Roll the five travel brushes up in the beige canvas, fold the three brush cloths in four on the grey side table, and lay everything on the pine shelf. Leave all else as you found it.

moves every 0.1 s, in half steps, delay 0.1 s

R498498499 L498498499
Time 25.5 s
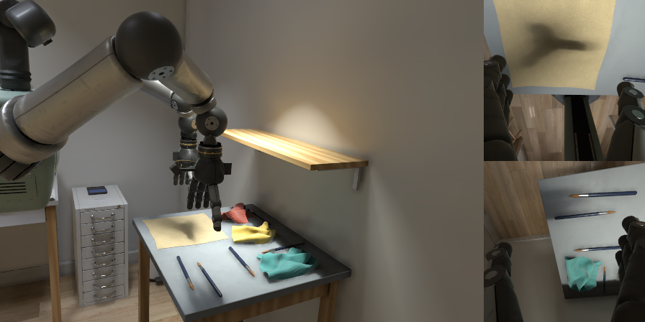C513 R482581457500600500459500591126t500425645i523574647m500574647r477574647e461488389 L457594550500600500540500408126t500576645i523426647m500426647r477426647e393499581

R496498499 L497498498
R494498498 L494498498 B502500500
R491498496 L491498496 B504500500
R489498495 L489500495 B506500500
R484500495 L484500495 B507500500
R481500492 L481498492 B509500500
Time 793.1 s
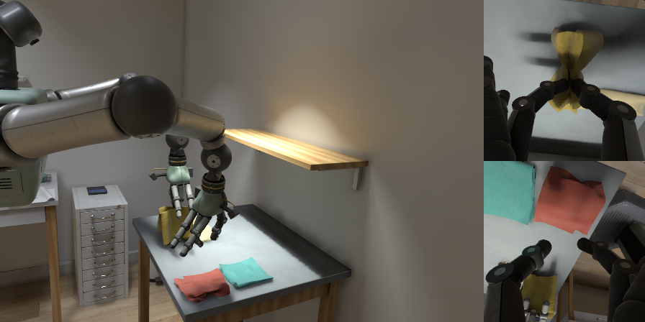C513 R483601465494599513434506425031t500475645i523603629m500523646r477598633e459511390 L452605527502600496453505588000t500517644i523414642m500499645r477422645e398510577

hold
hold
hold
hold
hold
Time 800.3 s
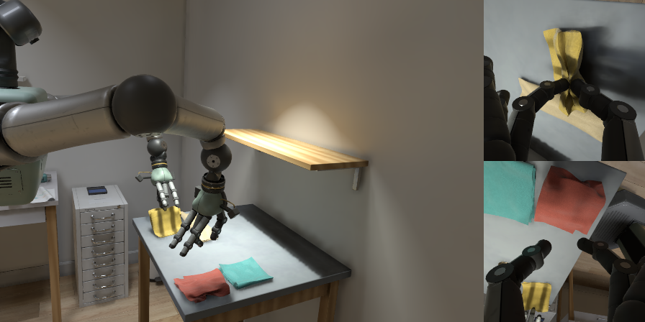C513 R483601465494599513434506425031t500475645i523603629m500523646r477598633e459511390 L436617557522589459458546578000t500516644i523414642m500499645r477422645e353529610

L502468494525500514500e556456477
L501472496523500513500
L501474496523500513500
L501476496523500513500
L501478496523500513500
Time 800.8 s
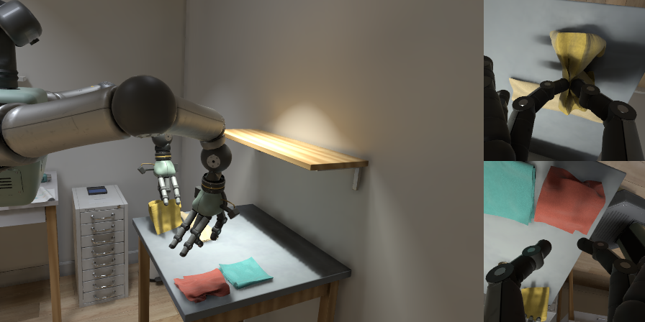C513 R483601465494599513434506425031t500475645i523603629m500523646r477598633e459511390 L436609557509598483454520586000t500517644i523414642m500499645r477422645e367519604

L502480497523500513500e558456455
L502482497523500513500e556444448
L501482496522500510500e549448446
L498486499520500510500e543456449
L497490501514500507500e533472460
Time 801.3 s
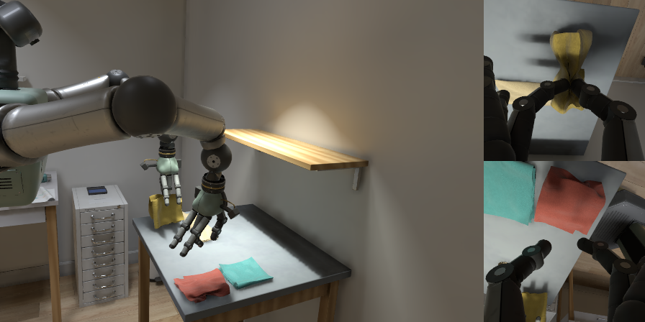C513 R483601465494599513434506425031t500475645i523603629m500523646r477598633e459511390 L437604556498600504453496588000t500517644i523414642m500499645r477422645e381506592

L497492501511500505500
L497496501
hold
hold
hold
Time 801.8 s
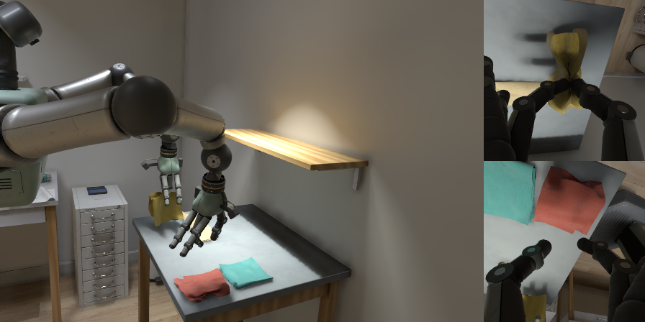C513 R483601465494599513434506425031t500475645i523603629m500523646r477598633e459511390 L437603557494599512453486587000t500517644i523414642m500499645r477422645e385502586

hold
hold
hold
hold
hold
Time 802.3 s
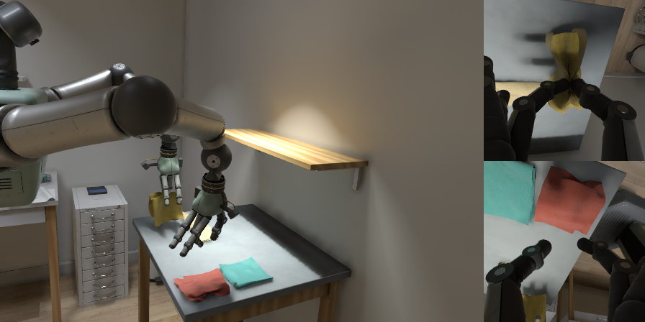C513 R483601465494599513434506425031t500475645i523603629m500523646r477598633e459511390 L437603557494599512453486587000t500517644i523414642m500499645r477422645e385502586

L497500501
hold
L497500501
hold
hold
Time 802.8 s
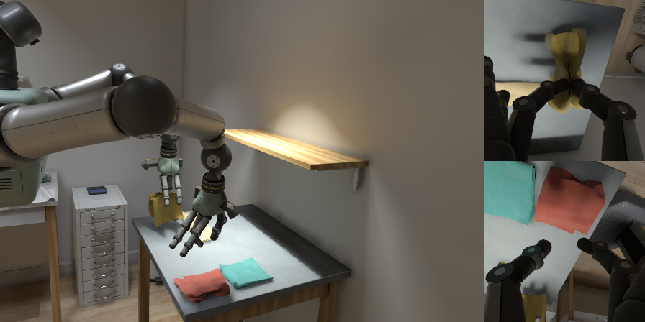C513 R483601465494599513434506425031t500475645i523603629m500523646r477598633e459511390 L437603557494599512453486587000t500517644i523414642m500499645r477422645e385502586

hold
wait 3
L498504496502500501500
L499510490503500502500
L503516485503500502500
L506518483503500502500
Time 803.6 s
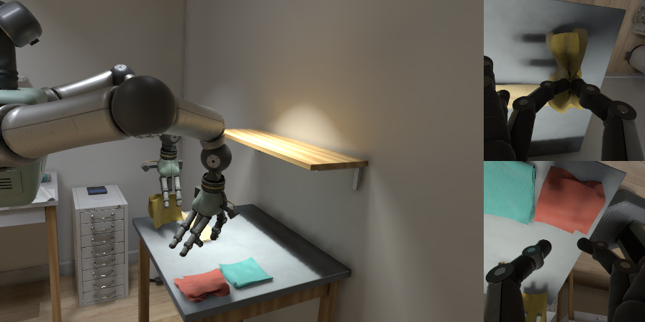C513 R483601465494599513434506425031t500475645i523603629m500523646r477598633e459511390 L437605555493599513453485587000t500517644i523414642m500499645r477422645e387503585

L509516479503500502500e530504472
L507514478503500502500e529494466
L508510477504500501500e529492464
L508510477504500501500e527496465
L511510476
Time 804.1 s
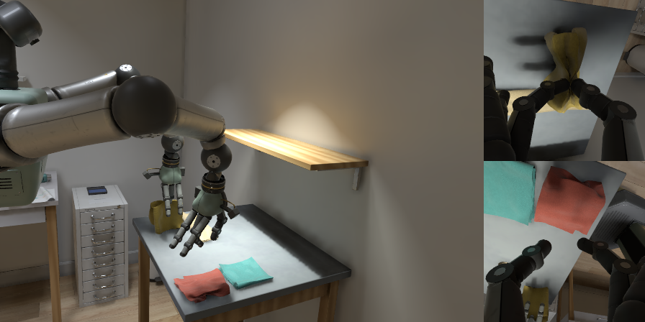C513 R483601465494599513434506425031t500475645i523603629m500523646r477598633e459511390 L440609550491598517454481586000t500517644i523414642m500499645r477422645e394502578

L511510476502502501500
L510510478
L511508476
L511506476
L511506476
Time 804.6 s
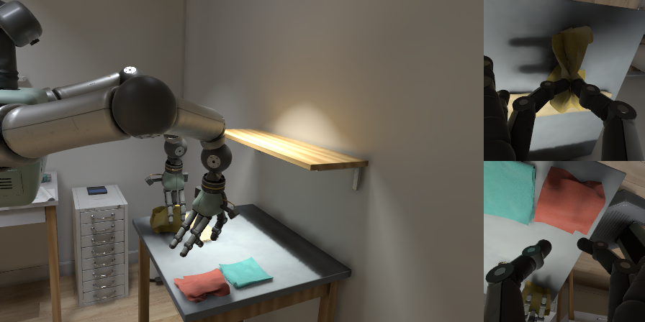C513 R483601465494599513434506425031t500475645i523603629m500523646r477598633e459511390 L443612543490598518454479587000t500517644i523414642m500499645r477422645e400504571

L511506476
L511506476
L510506478
L508508477
L508510477
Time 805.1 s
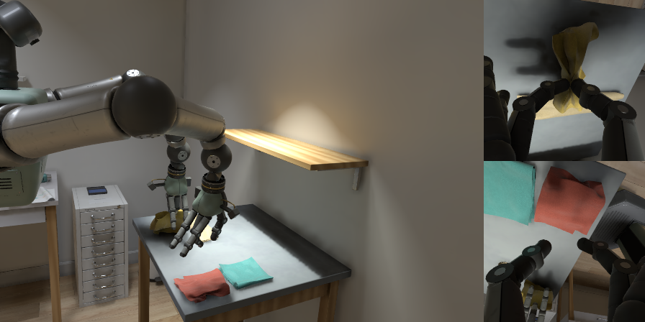C513 R483601465494599513434506425031t500475645i523603629m500523646r477598633e459511390 L447614537490598518454479587000t500517644i523414642m500499645r477422645e405507566

L509512479
L510514480
L509514479
L508516481
L508516481
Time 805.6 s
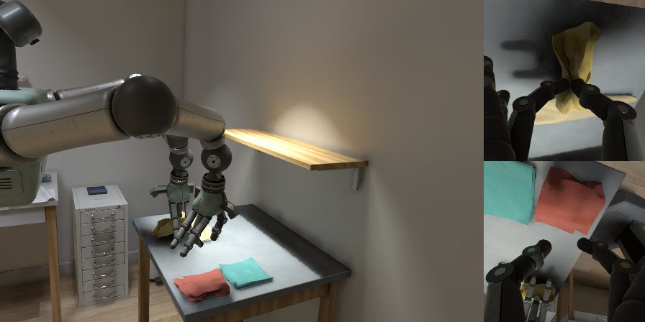C513 R483601465494599513434506425031t500475645i523603629m500523646r477598633e459511390 L450618531490598518454479587000t500517644i523414642m500499645r477422645e408510560

L508516481
L508518481
L508518481e514512471
L506518483e513512473
L506516483
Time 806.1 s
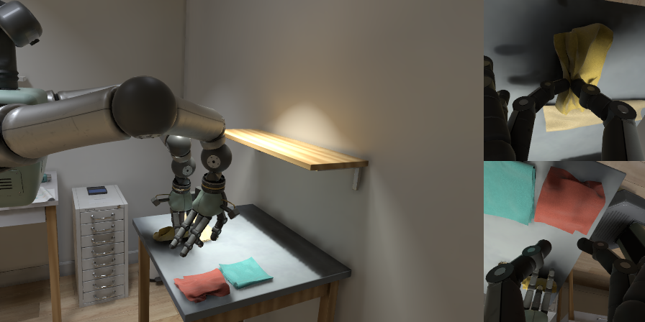C513 R483601465494599513434506425031t500475645i523603629m500523646r477598633e459511390 L453623525490598518455479587000t500517644i523414642m500499645r477422645e412514555

L506518483
L507516486
L505514489
L501512491
L500508493
